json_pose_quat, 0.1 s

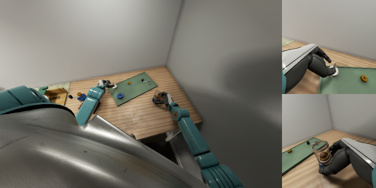R 494 125 26, 0 82 -58, 100 0 0, 59, tips 16 9 125, 21 82 126, 4 82 125. L 404 481 65, 72 -13 -68, -17 -99 0, 12, tips 15 -28 124, 15 -66 125, 6 -44 74. Base. Head 30 54. Camera 99 37 606, 51 30 -81, 51 -86 0
{"right": {"position": [0.494, 0.125, 0.026], "rotation": [0.326, -0.628, -0.627, -0.326], "gripper": 0.059, "thumb": [0.016, 0.009, 0.125], "index": [0.021, 0.082, 0.126], "middle": [0.004, 0.082, 0.125]}, "left": {"position": [0.404, 0.481, 0.065], "rotation": [0.035, 0.913, -0.079, 0.400], "gripper": 0.012, "thumb": [0.015, -0.028, 0.124], "index": [0.015, -0.066, 0.125], "middle": [0.006, -0.044, 0.074]}, "base": [0.000, 0.000, 0.000], "head": [0.529, 0.940]}

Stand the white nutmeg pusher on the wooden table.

{"right": {"position": [0.494, 0.125, 0.025], "gripper": 0.055, "thumb": [0.015, 0.007, 0.125], "index": [0.021, 0.077, 0.126], "middle": [0.004, 0.077, 0.125]}, "left": {"position": [0.415, 0.479, 0.054], "rotation": [0.033, 0.913, -0.080, 0.399], "thumb": [0.015, -0.029, 0.124], "index": [0.015, -0.065, 0.125], "middle": [0.006, -0.043, 0.073]}}
